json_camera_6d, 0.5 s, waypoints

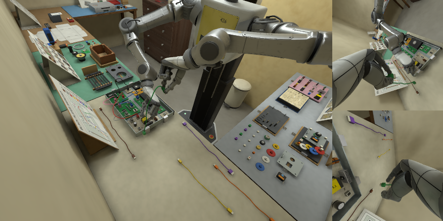R -104 31 782, -46 88 13, 81 47 -34, 17, tips 15 27 134, 16 75 135, 7 47 80, -11 44 71. L -5 -89 586, -42 76 49, 57 64 -52, 3, tips 16 -35 134, 21 -61 136, 7 -48 67, -11 -47 60. Base. Camera 760, 7 -67 -74
{"right": {"position": [-0.104, 0.031, 0.782], "rotation": [0.367, 0.048, 0.929, 0.811, 0.473, -0.345], "gripper": 0.017, "thumb": [0.015, 0.027, 0.134], "index": [0.016, 0.075, 0.135], "middle": [0.007, 0.047, 0.080], "ring": [-0.011, 0.044, 0.071]}, "left": {"position": [-0.005, -0.089, 0.586], "rotation": [0.710, -0.064, 0.701, 0.568, 0.642, -0.516], "gripper": 0.003, "thumb": [0.016, -0.035, 0.134], "index": [0.021, -0.061, 0.136], "middle": [0.007, -0.048, 0.067], "ring": [-0.011, -0.047, 0.060]}, "base": [0.000, 0.000, 0.000]}

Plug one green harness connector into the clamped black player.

{"right": {"position": [-0.104, 0.031, 0.782], "rotation": [0.367, 0.048, 0.929, 0.811, 0.473, -0.344], "gripper": 0.017, "thumb": [0.014, 0.027, 0.134], "index": [0.016, 0.075, 0.135], "middle": [0.007, 0.047, 0.080], "ring": [-0.011, 0.043, 0.071]}, "left": {"position": [-0.005, -0.090, 0.586], "rotation": [0.710, -0.064, 0.702, 0.568, 0.641, -0.516], "gripper": 0.000, "thumb": [0.022, -0.055, 0.127], "index": [0.021, -0.042, 0.127], "middle": [0.007, -0.048, 0.068], "ring": [-0.011, -0.046, 0.060]}, "base": [0.000, 0.000, 0.000]}
